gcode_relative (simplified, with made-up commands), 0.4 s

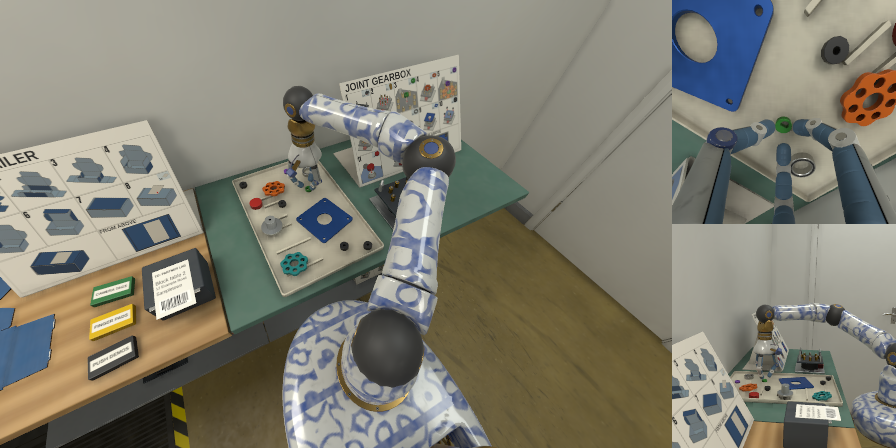R 577 -73 36, 0 0 -100, 96 27 0, 25, tips 0 -20 147, 18 10 147, -18 10 146. Base. Camera 6 118 612, 54 -27 -80, -45 -89 0

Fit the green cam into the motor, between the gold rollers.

G91 G1 X-0.9 Y0.6 Z-15.6 A0.0 B0.0 C0.0 S24.7
